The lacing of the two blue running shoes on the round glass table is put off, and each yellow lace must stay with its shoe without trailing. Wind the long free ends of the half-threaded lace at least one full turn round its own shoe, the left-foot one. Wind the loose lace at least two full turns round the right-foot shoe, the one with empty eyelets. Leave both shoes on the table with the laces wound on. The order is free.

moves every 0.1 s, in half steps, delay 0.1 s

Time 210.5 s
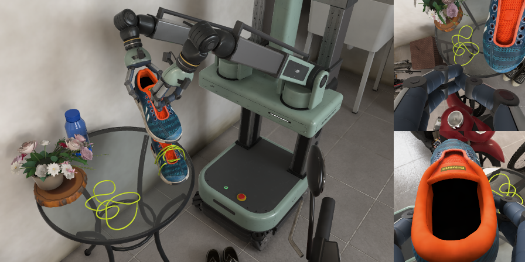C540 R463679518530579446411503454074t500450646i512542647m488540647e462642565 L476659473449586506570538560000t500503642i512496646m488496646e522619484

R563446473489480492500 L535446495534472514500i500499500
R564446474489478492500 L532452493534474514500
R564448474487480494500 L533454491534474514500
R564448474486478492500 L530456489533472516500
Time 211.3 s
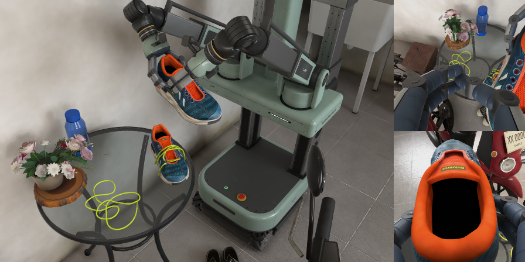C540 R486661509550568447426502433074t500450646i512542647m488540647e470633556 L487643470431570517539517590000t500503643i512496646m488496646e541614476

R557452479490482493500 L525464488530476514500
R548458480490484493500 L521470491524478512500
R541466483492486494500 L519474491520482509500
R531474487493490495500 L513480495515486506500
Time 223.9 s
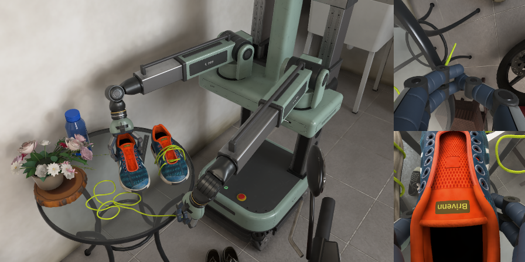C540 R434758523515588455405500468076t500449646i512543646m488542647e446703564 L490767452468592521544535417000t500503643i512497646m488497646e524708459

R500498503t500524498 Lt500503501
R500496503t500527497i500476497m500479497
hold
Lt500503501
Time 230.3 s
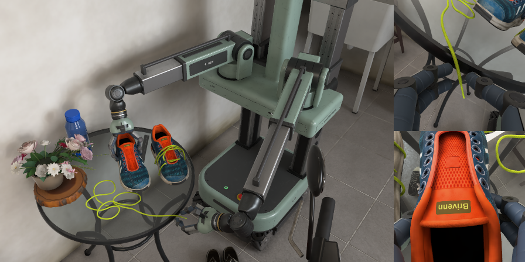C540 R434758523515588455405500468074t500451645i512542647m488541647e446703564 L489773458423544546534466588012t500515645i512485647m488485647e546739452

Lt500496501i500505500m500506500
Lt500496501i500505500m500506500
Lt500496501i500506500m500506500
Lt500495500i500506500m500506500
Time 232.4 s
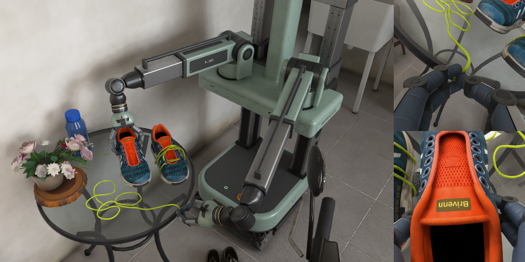C540 R436747523515588456405500468074t500451645i512543647m488541647e448694564 L489760457423545546533467588000t500503645i512495647m488498647e547727451

R520408499498498499500 L495390497494498501500
R524402497 L491382499493498500500
R528398495497496498500 L490374500492498501500
R533396494497494498500 L489370502492496501500
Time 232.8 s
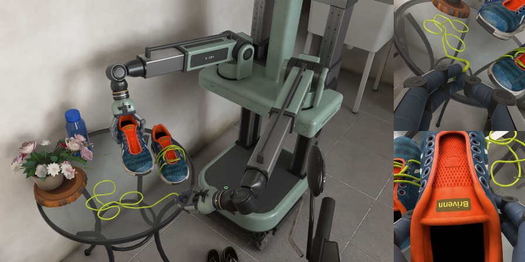C540 R440731523516588455406500467074t500451645i512543647m488541647e451681564 L488741457423547543532471590000t500503645i512495647m488498647e546710453

R536394494495494497500 L490366503492496501500
R537394492495494497500 L494364505492496501500
R537394492495494497500 L495364507492496501500
R539394490495492497500 L499364509490496500500
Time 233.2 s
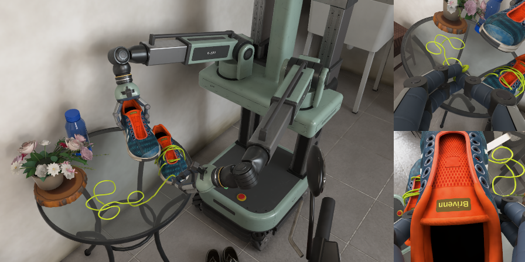C540 R446713521519587454407501464074t500451645i512543647m488541647e454667564 L486718457421549538530476592000t500503645i512495647m488498647e546689456

R541394490495492497500 L500364510490496500500
R544396489493490495500 L504364512489496502500
R548400487493490495500 L504366512489496502500
R552406485492488494500 L504366515489496502500
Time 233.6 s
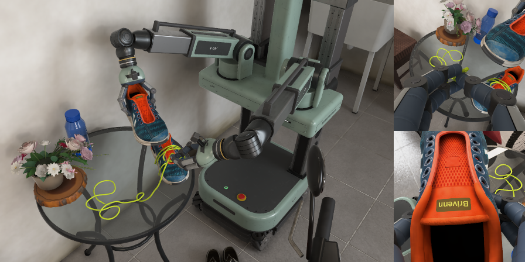C540 R454695519523585452409502459074t500451645i512543647m488541647e458653563 L487694459420551533528482594000t500503645i512495647m488498647e547669460

R559412483490486493500 L504366515489496502500
R565416477489482492500 L506366516489494502500
R570422473487480491500 L507366517490494500500
R573426473487478491500 L508366520490496500500
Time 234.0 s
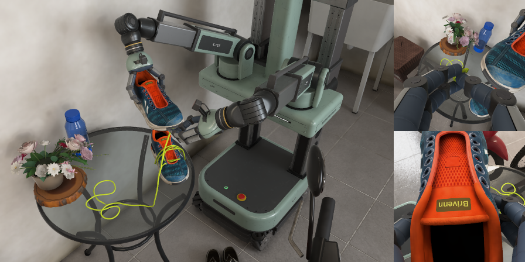C540 R465681515531581450413503450074t500451645i512543647m488541647e463643560 L487671461419553527525489596000t500503645i512495647m488498647e548648465

R577428471485478490500 L508370523490496500500
R580428470485476490500 L510374524489496502500
R582428470485476490500 L511384522489496502500
R581430469485476490500 L511394520490496500500
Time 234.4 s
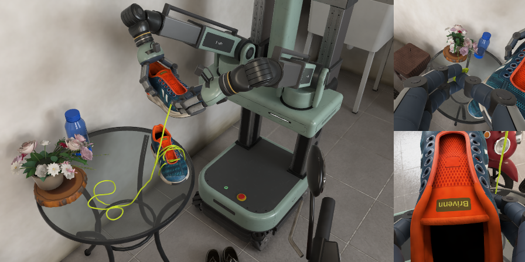C540 R479669510543575449421503438074t500451645i512543647m488541647e468635556 L489650465419554521522495597000t500503645i512495647m488498647e549629471

R580430470485478490500 L509414519493498500500
R576434472485478490500 L507432515494498501500
R569440475487480491500 L505456511
R558450477489482492500 L503470507
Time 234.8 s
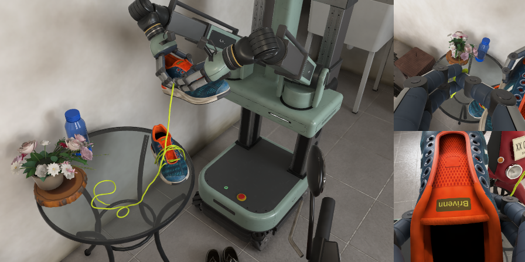C540 R493657505553568450430501428074t500451645i512543647m488541647e474629552 L490637467418555518521499598000t500503645i512495647m488498647e550617475

R544460482490486493500 L500484503499500502500
R531470487492490494500
R519480494 L500496503
hold
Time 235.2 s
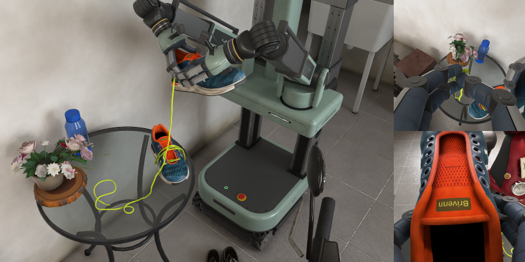C540 R499652502559564451436500423074t500451645i512543647m488541647e477626549 L490635468418555517521500598000t500503645i512495647m488498647e551616475

hold
L500498500
hold
hold
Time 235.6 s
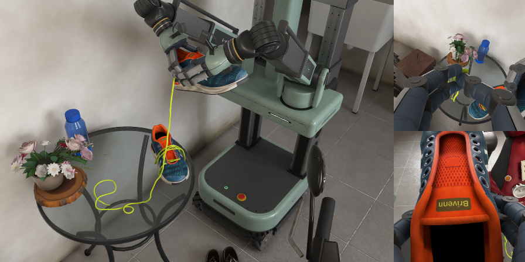C540 R500652502559564451436500423074t500451645i512543647m488541647e477626549 L490635468418554517521500598000t500503645i512495647m488498647e551616475

hold
hold
hold
hold
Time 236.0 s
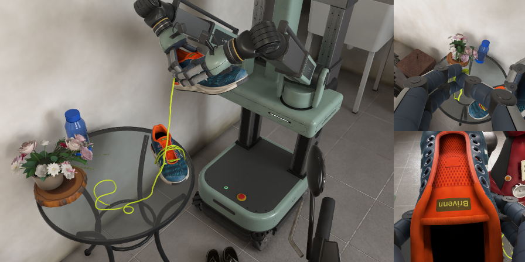C540 R500652502559564451436500423074t500451645i512543647m488541647e477626549 L490635468418554517521500598000t500503645i512495647m488498647e551616475

hold
hold
hold
hold
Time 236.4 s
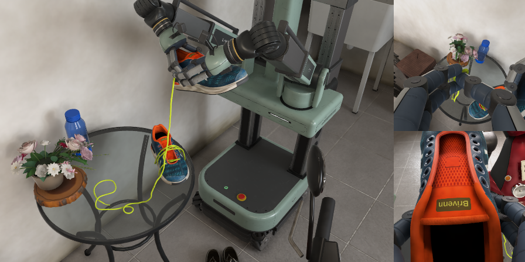C540 R500652502559564451436500423074t500451645i512543647m488541647e477626549 L490635468418554517521500598000t500503645i512495647m488498647e551616475

hold
hold
hold
hold
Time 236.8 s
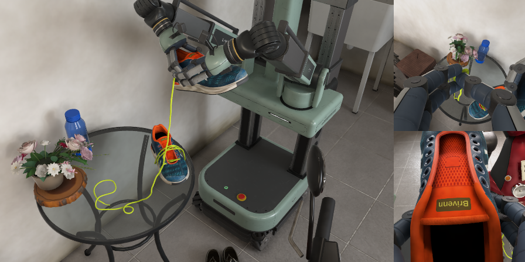C540 R500652502559564451436500423074t500451645i512543647m488541647e477626549 L490635468418554517521500598000t500503645i512495647m488498647e551616475

hold
hold
hold
hold
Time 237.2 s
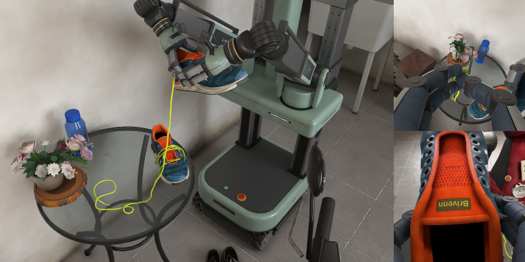C540 R500652502559564451436500423074t500451645i512543647m488541647e477626549 L490635468418554517521500598000t500503645i512495647m488498647e551616475

hold
hold
hold
hold
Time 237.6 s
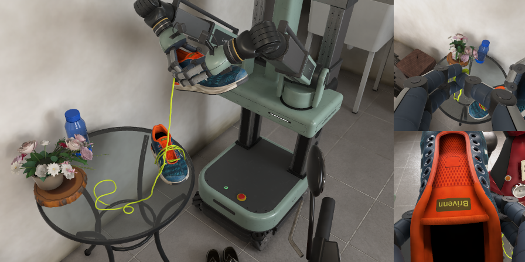C540 R500652502559564451436500423074t500451645i512543647m488541647e477626549 L490635468418554517521500598000t500503645i512495647m488498647e551616475

hold
hold
hold
R497522493499498502500 L511488512500504500500
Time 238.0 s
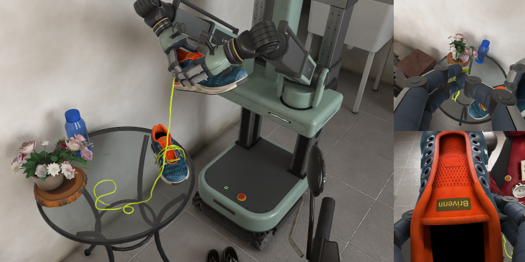C540 R500652502559564451436500423074t500451645i512543647m488541647e477626549 L490635468418554517521500598000t500503645i512495647m488498647e551616475

R494548484 L522480525499508502500
R490580466499494504500 L541474546500514503500
R485594452500492503500 L557478562502518504500
R477590439500490503500 L572496578502520504500
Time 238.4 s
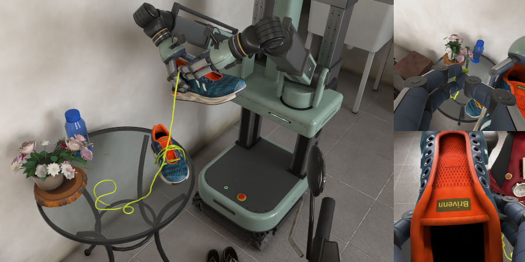C540 R498664497559565452438499422074t500451645i512543647m488541647e476636544 L496632474419553523527500596000t500503645i512495647m488498647e555614478

R471574433500492500500 L581520584502520504500
R473552434498494499500 L581550584502520504500t500487494i500512495m500511495
R475534438498496499500 L578572577502518504500t500485492i500513493m500513493
R481518447498496499500 L571590569500516503500t500483491i500515493m500515493
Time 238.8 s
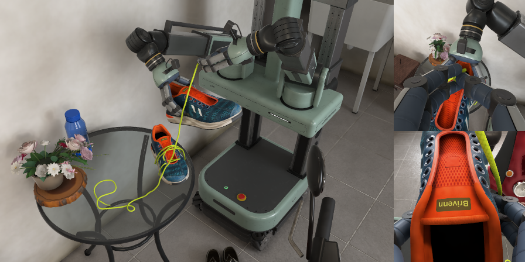C540 R494675486561565455442499419074t500451645i512543647m488541647e470645532 L510638489420551533538500593000t500503645i512495647m488498647e567622487

R483506454 L565602560502514501500t500481489i500517491m500516491
R490494461 L556612549502514501500t500479487i500518490m500518490
R496488470498500499500 L548620539502512501500t500478487i500519490m500519490
R502484480 L541626529500512500500t500480488i500517491m500517491
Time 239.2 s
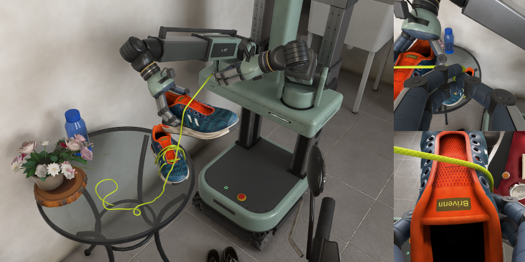C540 R492675479562565456443499418074t500451645i512543647m488541647e467645525 L520658498422549539545500589000t500503645i512495647m488498647e576641494

R505480486498502499500 L538630519500510500500t500486493i500513494m500512494
R509478491 L532632513500510500500m500513494
R513476495498502499500 L530632506500508500500t500483491i500515493m500515493
R517474497498502499500 L526634501500508500500t500481489i500517491m500516491
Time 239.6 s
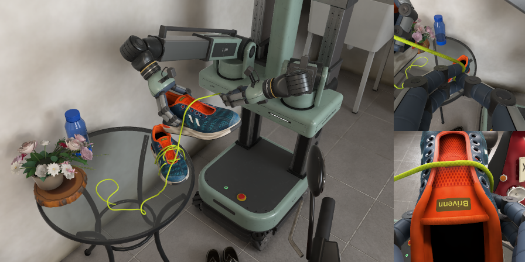C540 R493672476562564455442498419074t500451645i512543647m488541647e469643523 L526681501424548544550500587000t500503645i512495647m488498647e580661496

R518472498 L523634499500508500500t500479487i500518490m500518490
R518470498500502497500 L521634498501508498500t500478487i500519490
R520470497 L520634497500508497500m500519490
R521470498500502500500 L520636497498506499500
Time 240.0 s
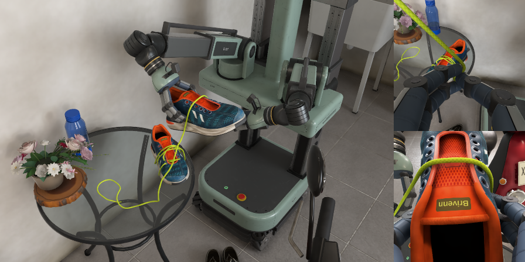C540 R496668476562564454441499419074t500451645i512543647m488541647e471639523 L530704500426548548554500584000t500503645i512495647m488498647e583680495

R521468498500502500500 L520636497498504499500
R522466501500502500500 L520636497
R523466502500502500500 L518634495498502499500
R524466504502502501500 L515634496
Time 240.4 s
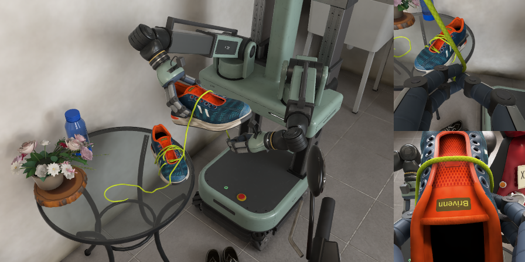C540 R500663476561564453440499420074t500451645i512543647m488541647e475634523 L533729500427548549556500583000t500503645i512495647m488498647e585699494

R527464507 L513634495498500499500
R526462511502500504500 L511634491498498499500
R529460518502500504500 L510634482500496497500
R532464527505498506500 L507624466500494497500
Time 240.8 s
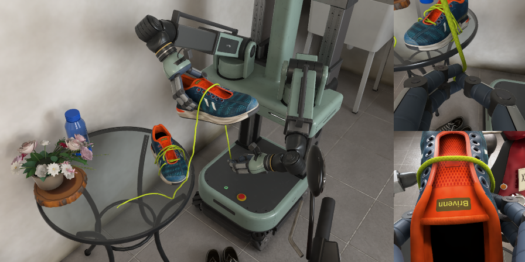C540 R505657477559566454440498420074t500451645i512543647m488541647e480628524 L535752498427548549555500583000t500503645i512495647m488498647e586718492

R534476539507496507500 L502610445500492500500
R536506553508492510500 L495574416500490500500
R537538565510490514500 L492538394500488500500
R538572571511488515500 L491492384500486500500
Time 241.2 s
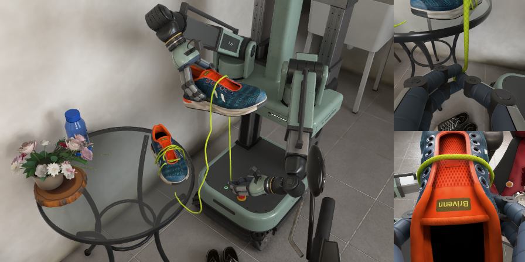C540 R511657485556572459443498418074t500451645i512543647m488541647e487626529 L535768485424547545551500586000t500503645i512495647m488498647e587731481

R537594565511486515500 L490460385499484502500t500483491i500515493m500514493
R534610556510482514500 L487430400500484503500t500489494i500510495m500509495
R528620547508480513500 L484410415500482503500t500490495i500510496
R520620538506478512500 L484392435502482504500
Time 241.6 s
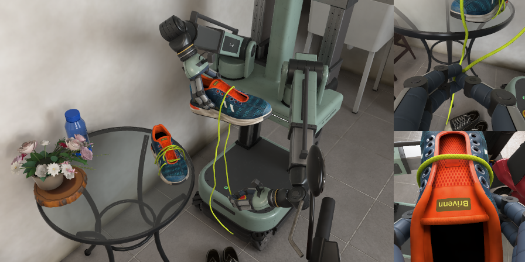C540 R517676496553579469451498413074t500451645i512543647m488541647e495639535 L533758467420546538543500590000t500503645i512495647m488498647e587724467

R515620528506476512500 L486378451502482504500
R510614517504476508500 L488370465501484506500t500489494i500511495m500510495
R509608509503478507500 L493364475501486506500
R511602498501482506500 L500362483500488503500
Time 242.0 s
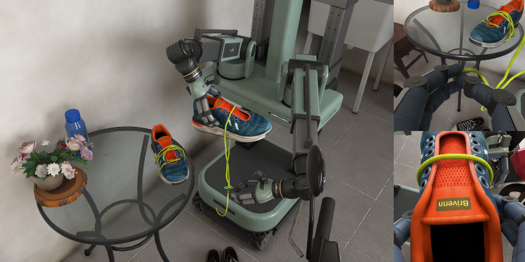C540 R519697499552583478464498407074t500451645i512543647m488541647e498655534 L531737459415544530534500594000t500503645i512495647m488498647e587707465

R517598490502486504500 L506360487502490501500t500490495i500510496m500509496
R523596482502488504500 L512360494500492500500t500487494i500511495m500511495
R525594478 L517362497498494499500t500489494m500510495
R528592474500494500500 L520362499500496497500t500490495i500510496m500509496
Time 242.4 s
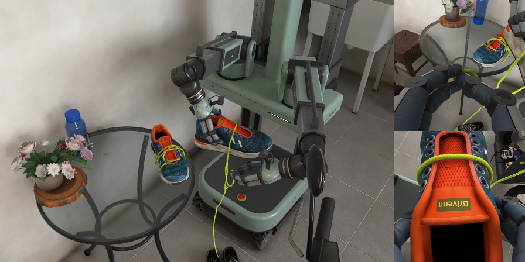C540 R523715497551584483471499404074t500451645i512543647m488541647e501669530 L533713457414544526529500596000t500503645i512495647m488498647e589688466

R531592470500496500500 L523362502500496497500t500487494i500512495m500511495
R530590467 L522362503t500485492i500513493m500513493
R532590469500498500500 L523362506498496499500t500483490i500515492m500514492
R531590470 L523362506t500481489i500517491m500516491
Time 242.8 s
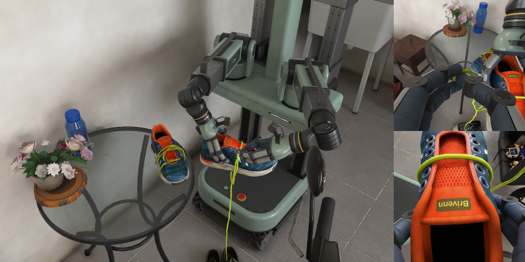C540 R528731491551584485473499404074t500451645i512543647m488541647e505683524 L537689457414546523526500596000t500503645i512495647m488498647e593667467

R532592469498498499500 L521360505500496500500t500479487i500518490m500518490
R529592469 L518360505t500481489i500517491m500516491
R529594469 L515360506500498500500t500479487i500518490m500518490
R525598471 L513360506500498500500t500484491i500514493m500514493
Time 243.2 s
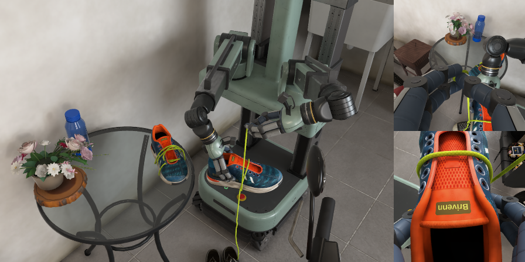C540 R534748486552584484474498403073t500451645i512542647m488541647e510697519 L540665458414547522524500597000t500503645i512496647m488498647e595647467

R522600472 L509358509502496501500t500487493i500512494m500512494
R517600473501498498500 L503358510t500490495i500510496m500509496
R514600473 L499362509500496503500t500489494m500510495
R508596474500498497500 L496370509500496503500t500486493i500512494m500512494
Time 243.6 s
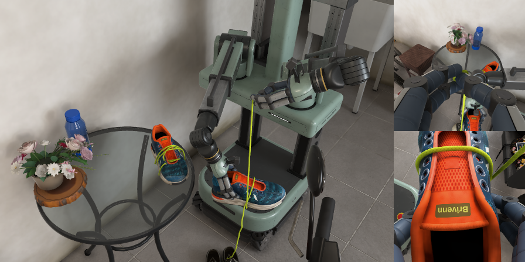C540 R537765481553584485475498403073t500451645i512542647m488540647e512712514 L542641459414547520522500597000t500503645i512496647m488498647e596626468

R503590478500500497500 L493384510500496503500t500490495i500510496m500509496
R500572483500500497500 L491406509502496504500
R499554487500500497500 L493430507
R500530493 L495458504
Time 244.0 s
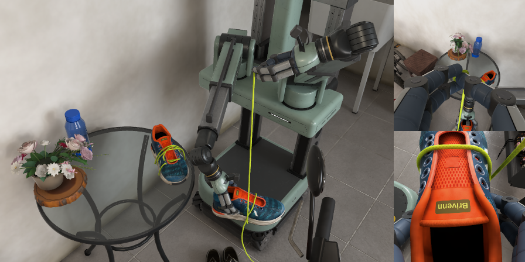C540 R538780477554583484475498403073t500451645i512542647m488541647e511724510 L540624460413545518520500598000t500504645i512496647m488498647e596611469

R500512497
hold
L499498502499500502500
hold
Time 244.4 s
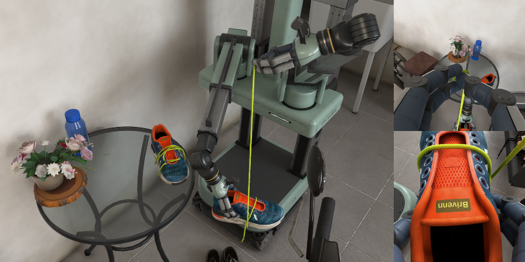C540 R538781477555582484475498403074t500451645i512542647m488541647e511726510 L540621460412545518520500598000t500504645i512496647m488498647e596610469

hold
hold
hold
hold
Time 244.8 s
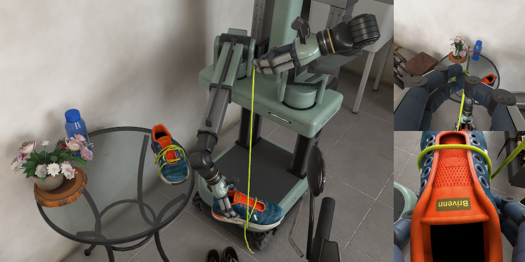C540 R538781477554582484475498403074t500451645i512542647m488541647e511726510 L540621460412544518520500598000t500504645i512496647m488498647e596610469

L498498503
hold
hold
hold
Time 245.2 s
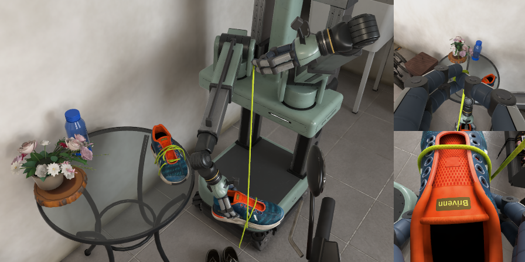C540 R538781477554582484475498403074t500451645i512543647m488541647e511726510 L540621461412544518520500598000t500504645i512496647m488498647e596610469

hold
hold
hold
hold
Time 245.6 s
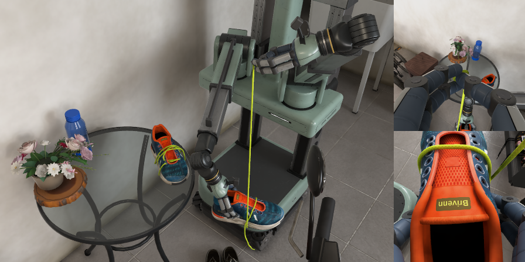C540 R538781477554582484475498403074t500451645i512543647m488541647e511726510 L540621461412544518520500598000t500504645i512496647m488498647e596610469

hold
hold
hold
hold
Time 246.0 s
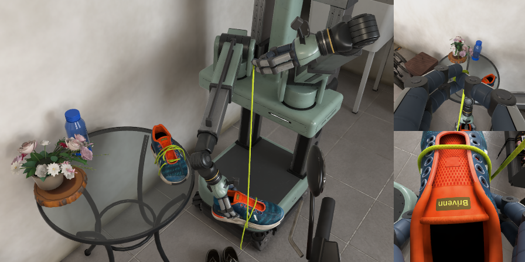C540 R538781477554582484475498403074t500451645i512542647m488541647e511726510 L540621461412544518520500598000t500504645i512496647m488498647e596610469

hold
hold
hold
hold
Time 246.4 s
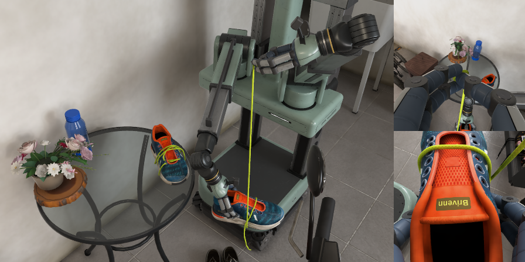C540 R538781477554582484475498403074t500451645i512542647m488541647e511726510 L540621461412544518520500598000t500504645i512496647m488498647e596610469

hold
hold
hold
hold
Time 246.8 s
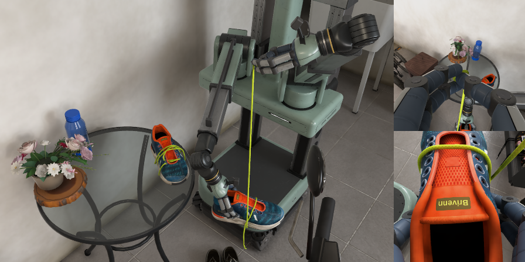C540 R538781477554582484475498403074t500451645i512542647m488541647e511726510 L540621461412544518520500598000t500504645i512496647m488498647e596610469

hold
hold
hold
hold
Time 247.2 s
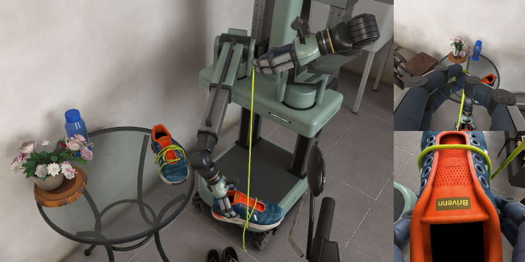C540 R538781477554582484475498403074t500451645i512542647m488541647e511726510 L540621461412544518520500598000t500504645i512496647m488498647e596610469

hold
hold
hold
hold
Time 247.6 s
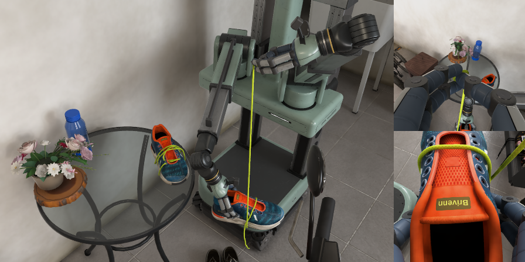C540 R538781477554582484475498403074t500451645i512542647m488541647e511726510 L540621461412544518520500598000t500504645i512496647m488498647e596610469

hold
hold
hold
hold
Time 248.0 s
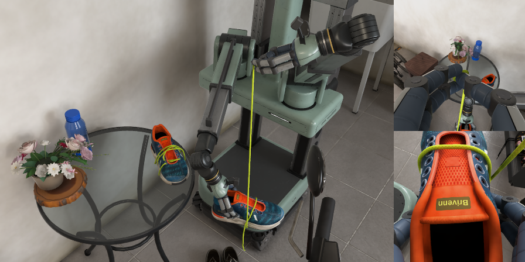C540 R538781477554582484475498403074t500451645i512542647m488541647e511726510 L540621461412544518520500598000t500504645i512496647m488498647e596610469

hold
hold
hold
hold
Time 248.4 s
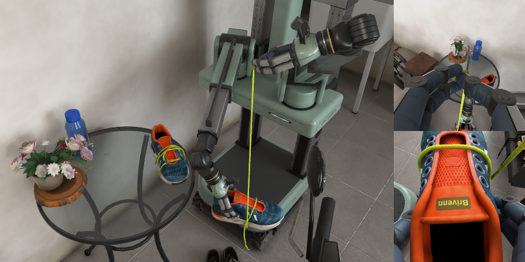C540 R538781477554582484475498403074t500451645i512542647m488541647e511726510 L540621461412544518520500598000t500504645i512496647m488498647e596610469

hold
hold
hold
hold
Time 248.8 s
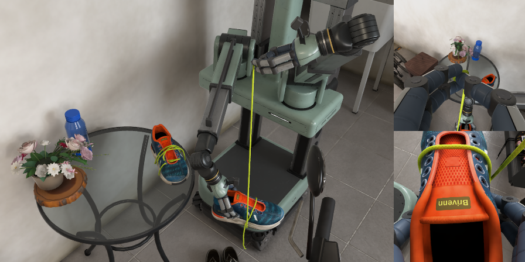C540 R538781477554582484475498403074t500451645i512542647m488541647e511726510 L540621461412544518520500598000t500504645i512496647m488498647e596610469

hold
hold
hold
hold
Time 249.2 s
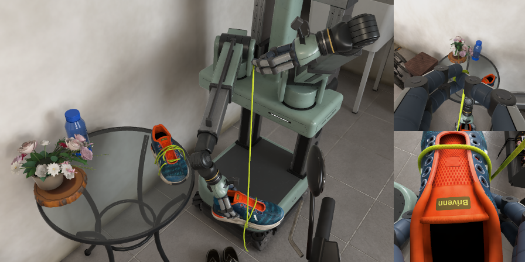C540 R538781477554582484475498403074t500451645i512542647m488541647e511726510 L540621461412544518520500598000t500504645i512496647m488498647e596610469

hold
hold
hold
hold
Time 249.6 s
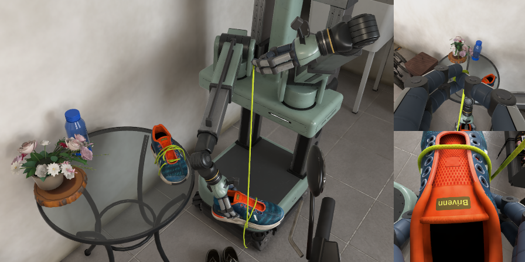C540 R538781477554582484475498403074t500451645i512542647m488541647e511726510 L540621461412544518520500598000t500504645i512496647m488498647e596610469

hold
hold
hold
hold
